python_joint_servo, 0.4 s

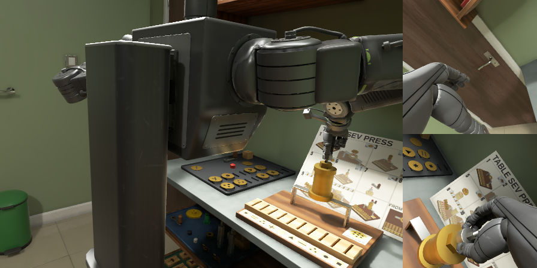R joints 103 39 -116 116 55 -51 69, 503 -79 1064, -2 -1 -100, 91 41 -2, 20, tips 13 24 104, 19 55 105, 5 56 105, -8 34 48, -18 34 44. L joints 116 130 -84 117 76 -64 10, 294 609 1241, 31 14 -94, -85 -40 -34, 81, tips 13 10 103, 18 -89 104, 3 -90 105, -11 -90 102, -24 -88 86. Torso joints 843. Base. Camera -291 -459 1304, 60 76 -24, 79 -61 6
right.servo_j([1.790, 0.686, -2.033, 2.028, 0.962, -0.882, 1.198])
right.gripper.move(0.020)
right.move_thumb(0.013, 0.024, 0.104)
right.move_index(0.019, 0.055, 0.105)
right.move_middle(0.005, 0.056, 0.105)
right.move_ring(-0.008, 0.034, 0.048)
right.move_little(-0.018, 0.034, 0.044)
left.servo_j([2.024, 2.263, -1.473, 2.045, 1.334, -1.121, 0.178])
left.gripper.move(0.081)
left.move_thumb(0.013, 0.010, 0.103)
left.move_index(0.018, -0.089, 0.104)
left.move_middle(0.003, -0.090, 0.105)
left.move_ring(-0.011, -0.090, 0.102)
left.move_little(-0.024, -0.088, 0.086)
torso.move(0.843)
base.move(0.000, 0.000, 0.000)

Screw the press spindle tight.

right.servo_j([1.849, 0.396, -2.093, 1.946, 1.069, -1.395, 2.122])
right.gripper.move(0.004)
right.move_thumb(0.016, 0.053, 0.090)
right.move_index(0.017, 0.039, 0.099)
right.move_middle(0.005, 0.042, 0.099)
right.move_little(-0.018, 0.035, 0.043)
left.servo_j([2.024, 2.260, -1.469, 2.047, 1.334, -1.125, 0.183])
torso.move(0.842)
